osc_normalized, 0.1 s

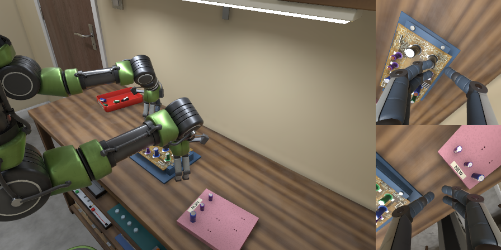R 427 -243 872, -4 -7 -100, -55 -83 8, 14, tips 0 -16 146, 12 15 146, -12 15 146. L 567 37 877, -5 -1 -100, 90 43 -5, 22, tips 0 20 145, 12 -20 147, -12 -18 147. Base. Camera 38 -633 1415, 61 56 -56, 68 -73 1

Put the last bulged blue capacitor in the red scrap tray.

[-0.042, -0.088, 0.001, 0.006, -0.005, -0.063, 0.78, 0.000, 0.000, 0.000, 0.000, 0.000, 0.000, 0.000, 0.000, 0.000, -0.004, -0.122, 0.002, 0.001, 0.000, -0.116, 0.65, 0.000, 0.000, 0.000, 0.000, 0.000, 0.000, 0.000, 0.000, 0.000, 0.000, 0.000, 0.000]
